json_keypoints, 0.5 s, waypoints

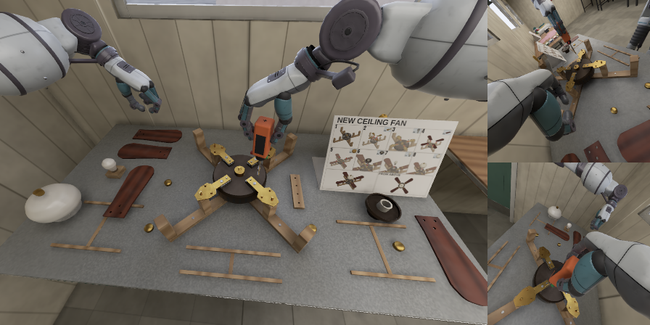R 578 23 334, 0 1 -100, 9 100 1, 35, tips 30 28 154, 32 86 155, 8 83 154. L 705 440 278, 1 -1 -100, 2 100 -1, 6, tips 24 -39 133, 26 -78 136, 9 -54 93. Base. Camera 216 13 623, 66 11 -75, 16 -99 0
{"right": {"points": [577.7, 21.7, 454.2, 575.7, -5.0, 334.0, 580.9, 50.2, 334.4], "thumb": [30.4, 28.4, 153.5], "index": [32.3, 85.8, 154.8], "middle": [8.0, 82.7, 154.0]}, "left": {"points": [703.8, 440.8, 397.6, 704.8, 453.2, 277.5, 704.2, 427.0, 277.7], "thumb": [23.8, -39.4, 132.7], "index": [26.2, -77.9, 135.8], "middle": [8.9, -54.1, 92.6]}, "base": [0.0, 0.0, 0.000]}

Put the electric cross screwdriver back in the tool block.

{"right": {"points": [643.3, -74.4, 507.9, 638.1, -94.0, 387.9, 650.5, -55.0, 387.9], "thumb": [27.2, 49.5, 148.6], "index": [32.3, 73.9, 151.8], "middle": [7.8, 74.9, 150.9]}, "left": {"points": [703.2, 440.3, 396.7, 704.2, 452.8, 276.7, 703.6, 426.6, 276.8], "thumb": [23.9, -39.5, 132.7], "index": [26.0, -78.1, 135.7], "middle": [8.9, -54.2, 92.7]}}
